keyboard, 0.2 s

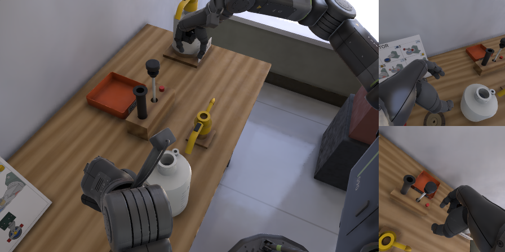R 36 535 711, 1 100 -1, -90 1 43, 27, tips 15 15 125, 15 72 126, 6 43 74, -10 40 66, -21 39 60. L -91 516 284, 20 87 44, 90 1 -43, 62, tips 15 -9 124, 24 -86 126, 6 -87 125, -10 -40 66, -21 -39 59. Base. Camera 821, 5 78 63, 100 -6 0

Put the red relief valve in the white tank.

R> a26 f21 w29 x9 thumb 0 4 0 index 1 -5 -1 L> d10 f18 w4 i7 l3 thumb 0 3 0 index 0 0 -1 ring 0 0 1
